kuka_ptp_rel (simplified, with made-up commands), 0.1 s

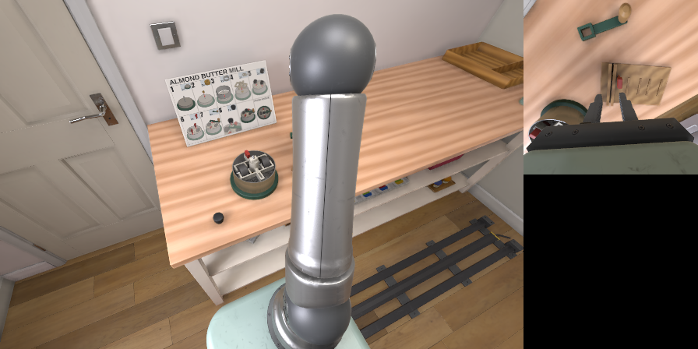R joints 16 25 -18 100 9 57 -3, 481 -255 108, 0 0 -100, -56 -83 0, 30. Torso joints 470. Camera 3 120 628, 58 -25 -77, -40 -92 0

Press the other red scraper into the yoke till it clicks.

PTP_REL {A1 0.51, A2 0.86, A3 -0.24, A4 -0.21, A5 0.52, A6 -0.45, A7 0.62}
